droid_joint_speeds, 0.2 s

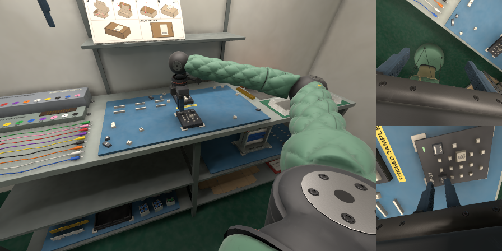R joints 79 73 -72 115 90 -98 150, 666 -455 68, 0 0 -100, -95 32 0, 21. L joints 125 25 -88 97 -57 102 -104, 643 -29 435, 0 0 -100, 0 -100 0, 110. Torso joints 486. Base. Camera 129 -61 460, 62 -51 -60, -64 -77 0

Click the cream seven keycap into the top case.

[0.04, -0.23, 0.00, -0.35, -0.07, -0.05, -1.16, 0.69, 0.00, 0.01, 0.00, 0.02, 0.00, -0.01, 0.01, 0.00, 0.007, 0.000, 0.000, 0.00]
